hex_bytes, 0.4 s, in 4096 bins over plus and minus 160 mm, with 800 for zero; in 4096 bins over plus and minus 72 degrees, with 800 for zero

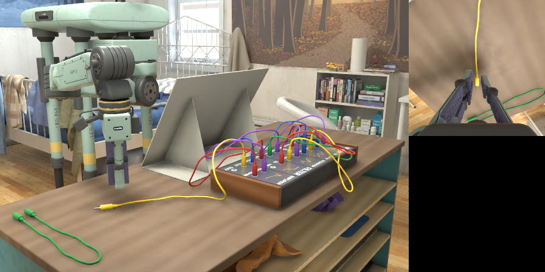R -185 299 821, 0 100 1, 31 1 -95, 17. Base. Camera 368, 0 24 97, 100 0 0

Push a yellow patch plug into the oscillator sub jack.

74780C9AE7F27FB7FFDAB800800800
